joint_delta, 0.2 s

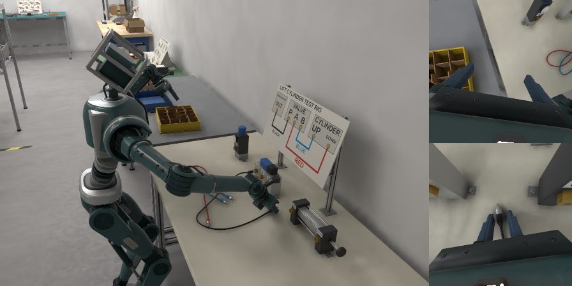R joints 77 70 -97 83 -88 33 -6, 570 -428 18, 58 18 -79, 30 -95 0, 28. L joints 2 64 36 129 -91 99 2, 370 359 233, 52 -28 -80, -48 -88 -1, 110. Torso joints 386. Base. Camera -82 -1496 907, 31 84 -44, 94 -34 1

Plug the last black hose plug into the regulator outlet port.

R495495495493503491497500 L501502497499500498501500 B500500500
